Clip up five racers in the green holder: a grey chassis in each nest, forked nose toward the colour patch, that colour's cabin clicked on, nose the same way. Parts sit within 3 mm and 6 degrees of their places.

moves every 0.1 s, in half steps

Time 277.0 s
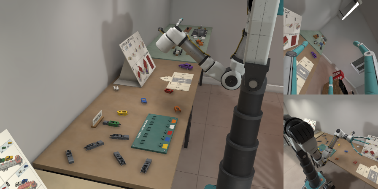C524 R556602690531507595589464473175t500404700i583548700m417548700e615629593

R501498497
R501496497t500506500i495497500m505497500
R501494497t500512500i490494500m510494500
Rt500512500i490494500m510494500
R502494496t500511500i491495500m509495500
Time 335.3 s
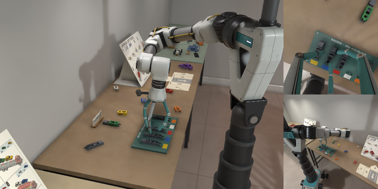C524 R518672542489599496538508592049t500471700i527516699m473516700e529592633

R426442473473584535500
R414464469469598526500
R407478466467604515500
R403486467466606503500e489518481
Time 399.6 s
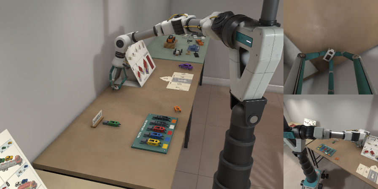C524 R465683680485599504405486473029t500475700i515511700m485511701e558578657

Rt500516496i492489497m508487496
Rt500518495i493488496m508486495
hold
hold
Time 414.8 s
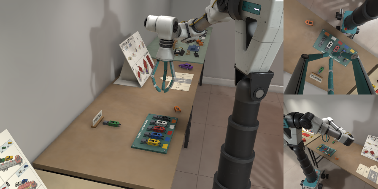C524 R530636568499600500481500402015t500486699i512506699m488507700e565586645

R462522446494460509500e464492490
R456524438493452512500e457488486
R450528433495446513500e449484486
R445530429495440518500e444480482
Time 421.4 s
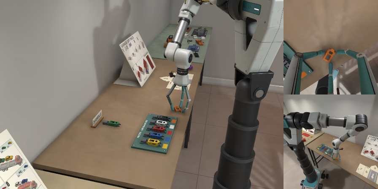C524 R558684615500600501599500514051t500468699i528516699m473516700e576538663

Rt500510500i488493500m512493500
hold
Rt500507500
Rt500506500i493496500m507496499
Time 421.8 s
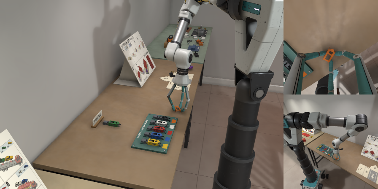C524 R558683615500600501599500514033t500474700i518511700m482511700e576538663

Rt500509499i491494499m508494498
Rt500511497i491492498m509491497
R502500499t500513496i494490497m507489497
Rt500516495i498489497m503488497
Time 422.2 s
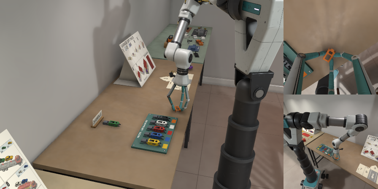C524 R558684615500600501599500514024t500475700i511510699m489510699e576538663

Rt500518494i502488497m499488497
hold
hold
hold
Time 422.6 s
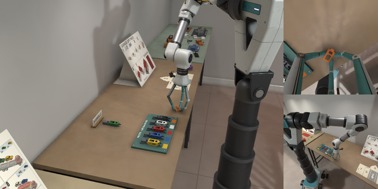C524 R558684615500600501599500514025t500475699i513510699m487510698e576539663

hold
R502488496
R502474496501502502500
R498446489504510507500e526470507
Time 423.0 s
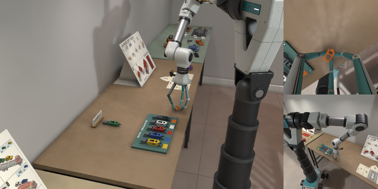C524 R557681615499600501599500514025t500475699i513510699m487510698e576537664

R494422480511520512500e534462508
R489418466516544523500e526480507
R482426452518566534500
R472446444511588541500
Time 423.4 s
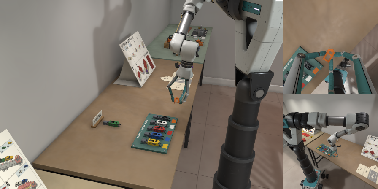C524 R555670611490599509599511494025t500475699i513510699m487510698e580534664

R461462439499600542500
R459476439486608536500
R458486437475610531500
R457494440466612525500
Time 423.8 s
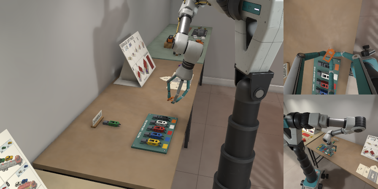C524 R547665600476596515569528433025t500475699i513510699m487510698e571543662

R459500439460612520500
R457504442455610508500
R459510446451604495500
R459518453448594480500
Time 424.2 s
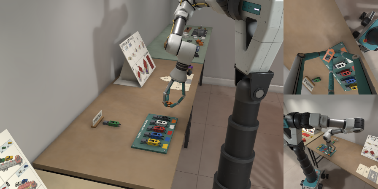C524 R540666590479598505514508401025t500475699i513510699m487510698e567547660

R462526461447582471500
R465534470456562470500
R471538478465540473500
R483534485477522484500
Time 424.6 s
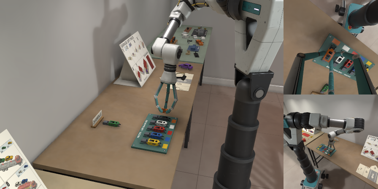C524 R535673584495599486479485403025t500475699i513510699m487510698e566547660

R493524493487510492500
R501512494
hold
hold
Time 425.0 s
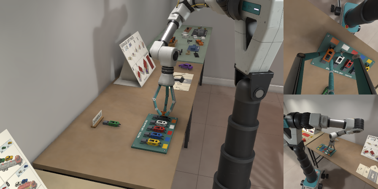C524 R535675583497598482476482405025t500475699i513509699m487510698e566548660

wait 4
R503498498
hold
hold
R504502499
R503508501503502501500
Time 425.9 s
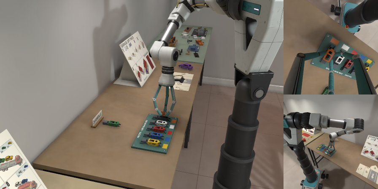C524 R535675583497598482476482405025t500475699i513509699m487510698e566548660

R503510501
R503510498
R502506496
R503502493503500498500
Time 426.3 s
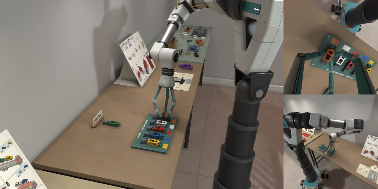C524 R535677584496598483475483405025t500475699i513509699m487510698e565550659

R501502490514500496500
R500502486524500493500
R499504484532500493500e442542467
R498506487532500493500
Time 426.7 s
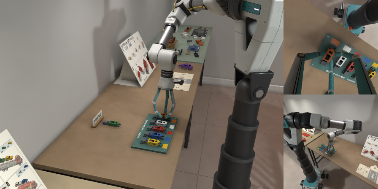C524 R535678583499600491475491404025t500475699i513509699m487510698e559555656

R499506491524500496500
R501508497
R502508499
R503508501
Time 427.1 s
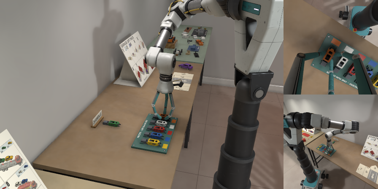C524 R535680583502600504475504403025t500475699i513509699m487510698e553559652

R503506498
R503504498
hold
hold
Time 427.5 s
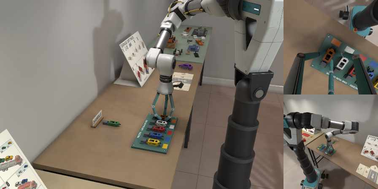C524 R535681582501600504475504403026t500475699i513509699m487510698e553560652

hold
Rt500495500i504502500m496502500
Rt500491500i513508500m487508500
R502498499t500488500i514508500m486508500
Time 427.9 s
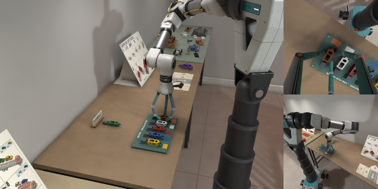C524 R535681582502600504475504403036t500471699i518512699m482512698e553560652

Rt500494500i512507500m489506500
Rt500503500i501500500m499499500
Rt500506500i497497501m503497501
Rt500505500i495496501m504496501
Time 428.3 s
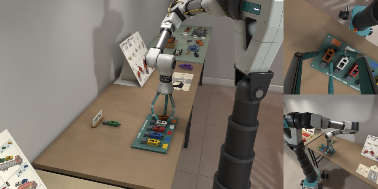C524 R535681583502600504475504403047t500469699i525516699m475515699e553560652

hold
Ri499498500
Rt500501500
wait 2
R503486498
R503474498
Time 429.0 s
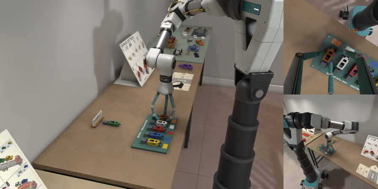C524 R535681583502600504475504403043t500471699i523513699m477513699e553560652

R503468501498500501500
R503468501
R503478501
hold
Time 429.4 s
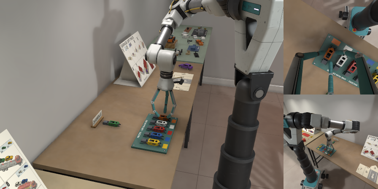C524 R535676583501600503475503403043t500471699i523513699m477513699e555557653

hold
hold
R504498502496498501500t500503500i497499500m502499500
R503498505492498503500t500508500i493496500m507496500
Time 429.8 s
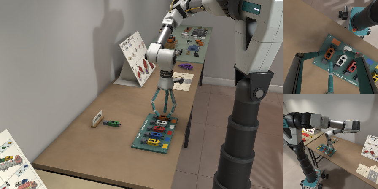C524 R535675583501600502475503403041t500472699i523513699m477513699e555556654

Rt500512500i490494500m510494500
R504500502t500511500i496498500m509495500
R503504498t500510497i487493496m513493496
R503506498t500501500i498499500m501499500
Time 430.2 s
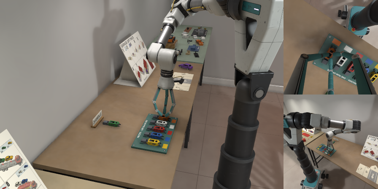C524 R535676583500600500476500403010t500488698i510506698m492505697e557555655

R503510498t500507498i491495497m509495497
R503512498t500519493i479488490m522487490
R502516499t500501500i498499500m502499500
R502516499t500493503i507504503m492505503
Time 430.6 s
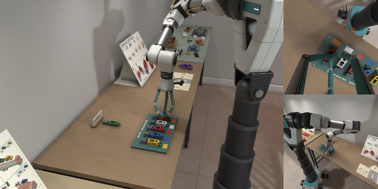C524 R535678583500600499476499403000t500493696i506503696m495502696e556556655

R502516499m492505503
R503520501t500492503i507504503m493505503
R501522502t500491504i507505504m492505504
Rt500490504m491506504
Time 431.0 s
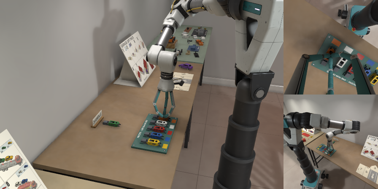C524 R535678583500600500476500403003t500492697i507503697m493503697e556557654

Rt500489504i508506504m490506504
Rt500488505i510507505m489507505
Rt500487505i510508505m489508505
Rt500486505i511508505m489508505
R502518503t500479505i517512505m483511505
R503512505t500470504i524516504m476515504
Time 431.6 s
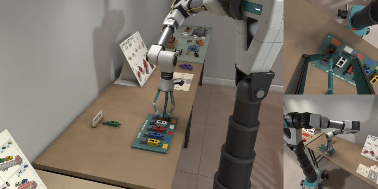C524 R535678583500600499476499403009t500490698i510505698m490505698e556557654

R503494505t500462503i531520503m470519503
R505468504502500503500t500462502i533520501m470518501
R503440498500500507500t500490498i511506498m490505498
R504440495502500511500t500504498i499498498m501499498
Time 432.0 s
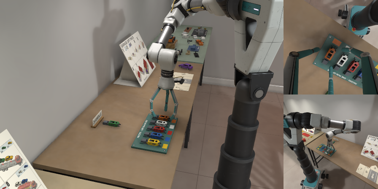C524 R535674584499600500476499403090t500448701i544527700m457525700e558554656

R506452494502500511500t500509499i493495499m506496499e526484514
R504462492502500511500t500505500e533498514
R505464497502500511500e542502515
R506464498502500511500t500501500i499499500e546506515
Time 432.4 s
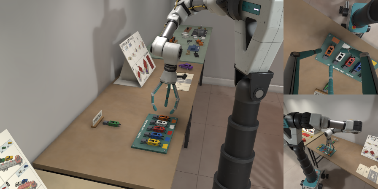C524 R535667583493600501476499403074t500457700i538522699m463521699e562554658

R504464499504500509500e542504515
R503464498504500509500e542508513
R502464496502500511500e541506511
R502464496502500511500e543504514
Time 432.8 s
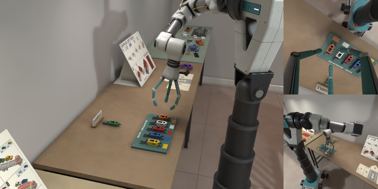C524 R535662583487599502476499403073t500457700i537521699m463521699e569556660

R503464498503500512500e539502512
R503462498503500512500e537500509
R505456497504500514500e540502509
R502454496504500514500e537502509
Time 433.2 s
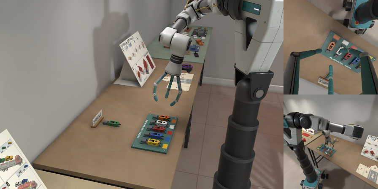C524 R535656583482598503476499403073t500457700i537521699m463521699e576559661

R503464498502502511500e529494507
R501476497e514488507
R501488497501500504500
hold
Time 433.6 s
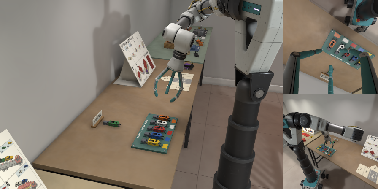C524 R535651583476597505476499403073t500457700i537521699m463521699e580560661

R502498496501500502500
R501498494
hold
hold
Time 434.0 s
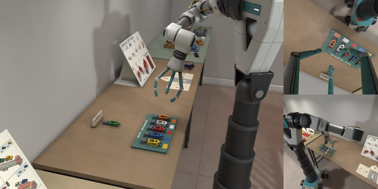C524 R535651583476597505476499403073t500457700i537521699m463521699e580560661

hold
hold
hold
hold
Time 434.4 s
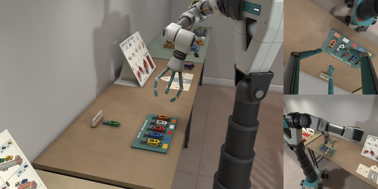C524 R535651583476597505476499403073t500457700i537521699m463521699e580560661

hold
hold
hold
hold
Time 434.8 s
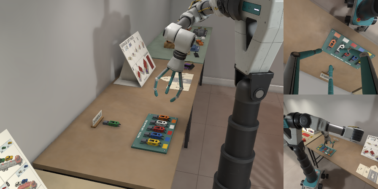C524 R535651583476597505476499403073t500457700i537521699m463521699e580560661

done
